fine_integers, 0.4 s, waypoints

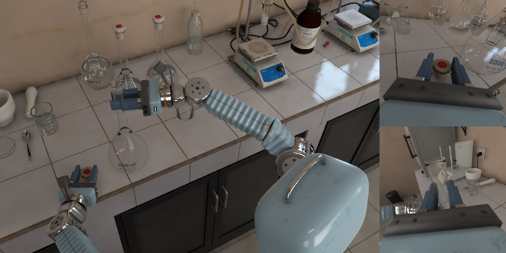R 574 156 274, 40 92 -5, 92 -40 0, 26. L 570 285 45, 86 -47 -18, -48 -88 0, 41. Camera -173 334 939, 61 -33 -72, -48 -88 0
57373,15644,27352,-15528,-10182,-14729,2638,56959,28534,4527,21234,-5458,17759,4106

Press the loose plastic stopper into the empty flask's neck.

57360,15638,27381,-15533,-10153,-14715,2,56448,28627,8205,21234,-5459,17759,3115
